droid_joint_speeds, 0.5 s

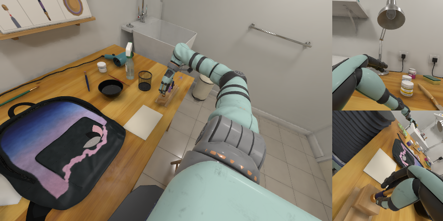R joints 11 85 -1 76 159 -113 -64, 388 -524 95, 0 0 -100, 1 100 0, 19, tips 12 24 105, 20 55 106, 5 55 105. L joints -48 52 25 125 46 16 58, 341 449 120, 74 -52 -43, -67 -62 -41, 81, tips 13 10 103, 18 -89 104, 3 -89 105. Torso joints 171. Base. Head -55 43. Camera 151 -69 532, 26 -60 -76, -80 -57 18

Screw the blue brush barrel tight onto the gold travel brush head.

[0.02, -0.01, -0.01, -0.01, 0.00, -0.01, 0.00, 1.00, 0.000, 0.016, 0.000, 0.000, -0.016, 0.000, 0.000, -0.015, 0.000, 0.00, 0.00, 0.00, 0.00, 0.00, 0.00, 0.00, 0.00, 0.000, 0.000, 0.000, 0.000, 0.000, 0.000, 0.000, 0.000, 0.000, 0.000, 0.000, 0.000, 0.000, 0.00, 0.00]
